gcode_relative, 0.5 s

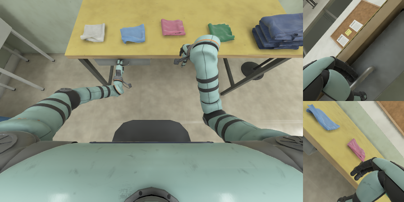R 490 -157 901, 9 0 -100, 100 -1 9, 50, tips 13 8 105, 18 71 105, 3 71 106. L 607 210 712, 87 -1 -50, -50 0 -87, 32, tips 12 -17 104, 18 -62 105, 3 -62 105. Base. Head 0 63. Camera 126 0 1323, 32 0 -95, 0 -100 0

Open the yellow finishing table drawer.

T1 G91 G1 X0.0 Y0.0 Z0.0 A0.0 B0.0 C0.0 S50.5
T2 G91 G1 X0.0 Y0.0 Z0.0 A0.0 B0.0 C0.0 S16.9
T2 M100 (thumb) 0.0 -7.3 0.0
T2 M100 (index) 0.0 8.9 0.1
T2 M100 (middle) 0.0 8.3 0.1
